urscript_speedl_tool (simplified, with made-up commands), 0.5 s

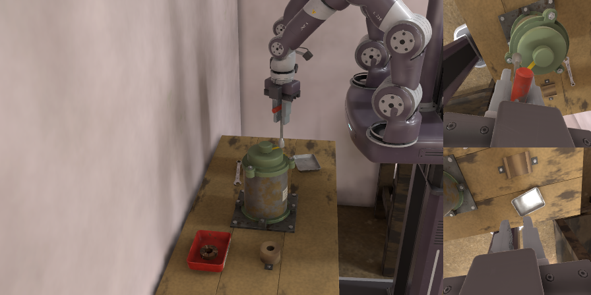R 192 655 1602, 0 100 0, 24 0 97, 18. L 151 622 1289, 0 100 -1, -77 0 64, 19. Base. Camera 1728, -2 48 87, 100 5 0

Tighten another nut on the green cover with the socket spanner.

right: speedl(in_tool([0.000, 0.000, 0.000, 0.00, 0.00, 0.00]), a=5)
right: rq_move(205)
left: speedl(in_tool([-0.046, -0.036, 0.047, 0.00, 0.00, -0.79]), a=5)
left: rq_move(255)
set_base([0.000, 0.000, 0.000])
